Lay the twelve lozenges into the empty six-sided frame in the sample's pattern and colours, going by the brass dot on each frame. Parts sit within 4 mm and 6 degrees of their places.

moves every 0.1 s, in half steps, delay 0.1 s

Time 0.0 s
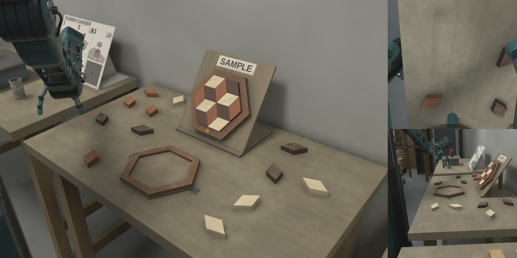C531 R375653556500600500589500546148t500416653i573542653m427542653e402606500

hold
R508504501504498499500t500506500i495497500m505497500
R521512504510496500500t500512500i490494500m510494500
R540516512519494498500t500511500i490494500m510494500
R557516524526492497500t500508500i491495500m509495500
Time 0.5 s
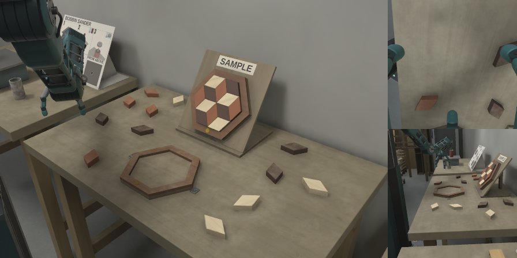C531 R378655557500600505588497548133t500425653i565537653m435537653e403608499

R570516531529488495500t500506500i491495500m509495500
R578512535532486493500t500505500i491495500m509495500
R581508535533484490500t500506500i491495500m509495500
R584506533532482485500t500507500i491495500m509495500
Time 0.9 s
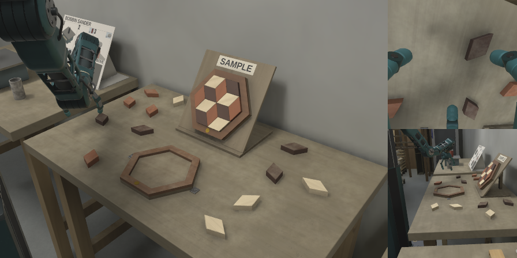C531 R394657565503596528583482553111t500433653i554531653m446531653e409612494

R586502529530480484500t500508500i490494500m510494500
R587500523528480483500t500508500i490494500m510494500
R589498519525480480500t500508500i490494500m510494500
R588496515524478479500t500508500i496498500m504498500
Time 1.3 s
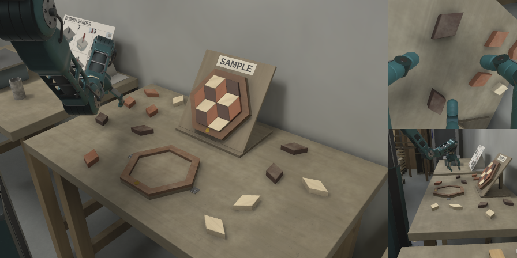C531 R413658571508587548571461559086t500443653i542524653m458524653e415615490

R586494509521478478500t500508500i495497500m505497500
R585496502517478476500t500510500
R584494497516476475500t500503500i494496499m506496499
R584494490513474475500t500512497i483490495m517490495
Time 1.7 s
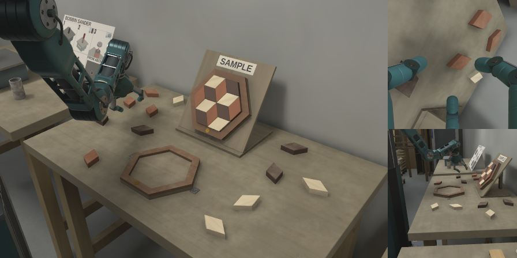C531 R432656573512577562553442562070t500455653i536521653m464521653e420618486

R582496484509474473500t500502500i499500500m501500500
R580496478506474472500t500501500i505503501m494503501
R577498472503474472500t500498501i509505502
R575500466499474473500
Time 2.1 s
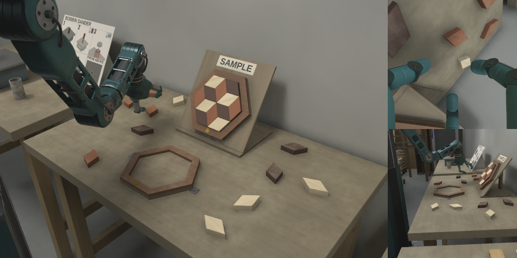C531 R450655569513571570527430566063t500458652i533519652m466519652e425619481

R573502463497474474500
R571504457495474474500
R567506450490474475500
R565506444486474475500
